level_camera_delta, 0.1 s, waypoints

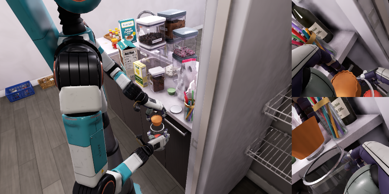R 3 749 668, -4 30 95, 100 0 4, 79, tips 14 3 123, 21 101 120, 4 94 123, -13 95 120, -28 92 103. L 3 636 659, 0 100 0, -99 0 -14, 54, tips 15 -12 122, 24 -81 123, 6 -81 123, -8 -29 65, -17 -31 58. Camera 1650, -5 59 80, 100 9 0

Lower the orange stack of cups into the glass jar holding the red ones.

R502500500500500500484t504547489i500485503m500484498r501493501l500500500 L502506502500500500485t500494499i500504500m500505499r500500498l501501502
